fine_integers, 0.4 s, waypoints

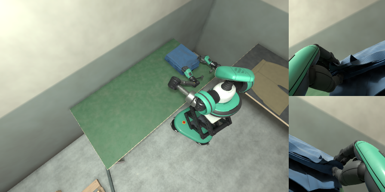R 536 -237 81, 76 36 -54, 55 10 83, 0, tips 15 46 121, 22 61 127, 4 61 128, -12 51 122, -27 52 109. L 512 -24 82, 84 -11 -54, -55 -10 -83, 5, tips 17 -39 122, 21 -59 125, 4 -60 125, -12 -65 121, -27 -57 110. Base. Camera -84 777 1366, 38 -17 -91, -49 -87 -4
53579,-23712,8133,14362,19530,11607,40,1499,4552,12148,2188,6095,12698,377,6089,12753,-1240,5056,12207,-2719,5240,10929,51154,-2383,8243,-16900,16252,-10280,522,1664,-3949,12216,2106,-5942,12490,390,-6001,12458,-1240,-6529,12103,-2714,-5719,10953,0,0,0

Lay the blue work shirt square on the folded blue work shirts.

53551,-23716,8410,14305,19485,11620,0,1597,4499,12148,2075,5295,12395,386,5540,12403,-1240,5607,12194,-2817,5799,10929,51117,-2361,8444,-16901,16251,-10276,0,1647,-4570,12013,2066,-5342,12296,403,-5736,12343,-1242,-6523,12106,-2753,-5765,10955,-2,-1,0
